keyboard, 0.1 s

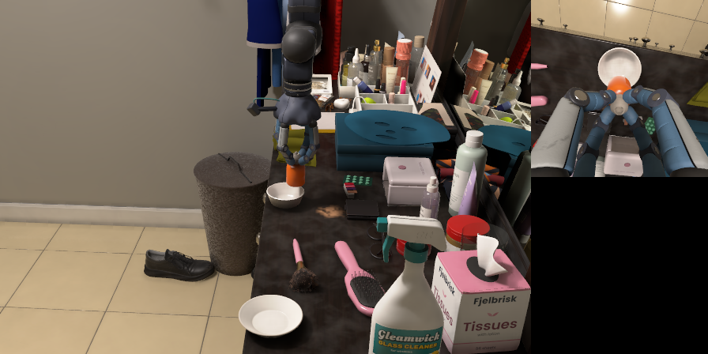R 67 601 1291, 0 100 0, 63 0 77, 18, tips 0 -17 146, 17 0 146, 0 17 146, -17 -1 146. Base. Camera 720, 0 45 89, 100 0 0

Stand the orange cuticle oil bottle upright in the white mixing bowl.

> x15 B 0 -1 -0.6
